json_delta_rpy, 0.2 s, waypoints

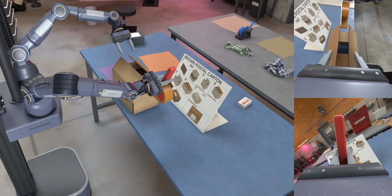R 647 -471 339, 100 0 0, 0 -88 -47, 22. L 630 -55 307, 0 -77 -64, -100 0 0, 70. Base. Camera -30 -1380 1083, 41 68 -61, 86 -51 1

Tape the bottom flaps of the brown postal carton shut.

{"right": {"position": {"x": 0.1, "y": 0.5, "z": 1.0}, "rotation": {"roll": -0.1, "pitch": 0.0, "yaw": 0.1}, "grip": 0.00}, "left": {"position": {"x": -0.4, "y": -0.1, "z": -2.9}, "rotation": {"roll": -0.2, "pitch": 0.0, "yaw": 0.3}}, "base": {"forward": -0.3, "left": -0.3, "turn_left": 0.0}}
